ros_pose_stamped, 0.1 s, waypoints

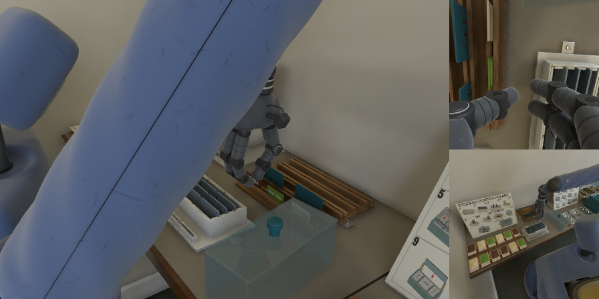R 482 132 87, -5 0 -100, -95 -32 5, 12, tips 0 -18 176, 15 16 178, -15 16 178. Base. Camera 234 -607 518, 23 87 -44, 97 -25 -1
pose: {position: {x: 0.4817, y: 0.1322, z: 0.0870}, orientation: {x: 0.813, y: -0.581, z: -0.019, w: 0.016}}
gripper: {position: 0.0117}
thumb: {thumb_x: 0.0000, thumb_y: -0.0182, thumb_z: 0.1765}
index: {index_x: 0.0152, index_y: 0.0160, index_z: 0.1780}
middle: {middle_x: -0.0152, middle_y: 0.0161, middle_z: 0.1779}
base: {forward: 0.0000, left: 0.0000, turn_left: 0.000}

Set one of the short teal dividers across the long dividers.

pose: {position: {x: 0.5752, y: 0.0992, z: 0.0872}, orientation: {x: 0.813, y: -0.582, z: -0.021, w: 0.025}}
thumb: {thumb_x: 0.0000, thumb_y: -0.0184, thumb_z: 0.1762}
index: {index_x: 0.0152, index_y: 0.0161, index_z: 0.1779}
middle: {middle_x: -0.0152, middle_y: 0.0161, middle_z: 0.1778}
